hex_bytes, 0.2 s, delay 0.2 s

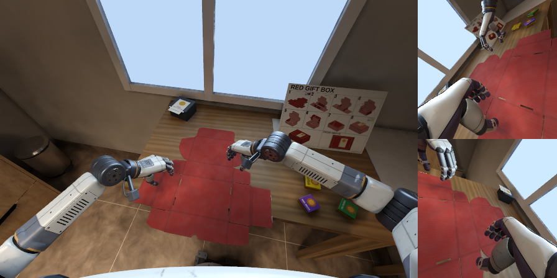R 112 604 382, -7 100 -4, -63 -1 78, 51, tips 15 14 125, 21 79 126, 4 80 125, -12 81 122, -27 82 109. L -178 612 317, 9 99 8, -76 12 -63, 51, tips 15 -14 124, 21 -79 126, 4 -80 125, -12 -80 122, -27 -82 109. Base. Head 0 50. Camera 708, 0 77 64, 100 0 0

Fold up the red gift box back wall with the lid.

6DE8D88248DB82A96B78080080080080080080080080080080080080080080080095389985D78A80882B789800800800800800800800800800800800800800800800800800800800800
